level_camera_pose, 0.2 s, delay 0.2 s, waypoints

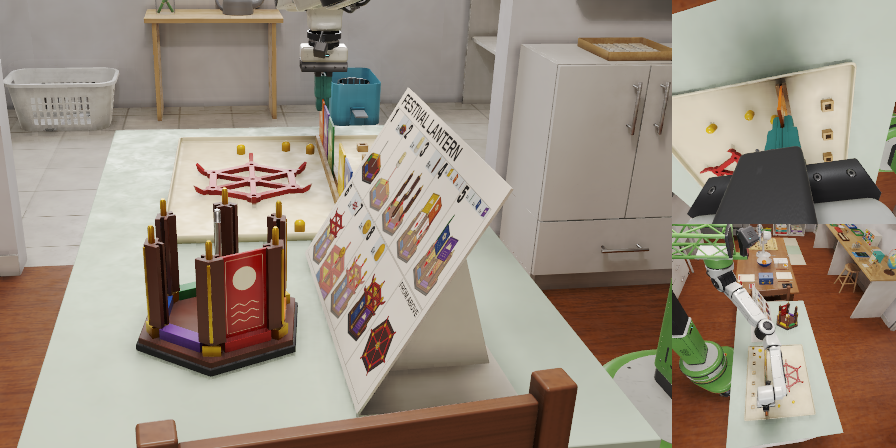R -18 456 1711, -1 100 0, 99 1 12, 3. Base. Camera 557, 1 39 92, 100 -2 0
R496614678499600500599501512003 B500500500

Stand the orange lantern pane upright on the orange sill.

R496610678500600500599500512000
